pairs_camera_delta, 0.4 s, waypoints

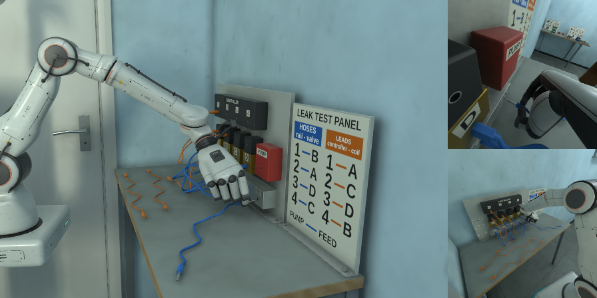R 51 165 1133, 30 90 31, 35 20 -92, 0, tips 25 53 155, 26 78 157, 10 65 86, -15 62 77, -32 61 70. Base. Camera 436, 2 -98 -21

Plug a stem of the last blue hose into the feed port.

position x=+5 y=+0 z=+4 thumb thumb_x=+3 thumb_y=+13 thumb_z=-7 index index_x=+3 index_y=-13 index_z=-8 middle middle_x=-1 middle_y=-1 middle_z=+3 ring ring_x=+0 ring_y=+0 ring_z=+1 little little_x=+1 little_y=-1 little_z=+1 | base forward=+0 left=+0 turn_left=+0.0
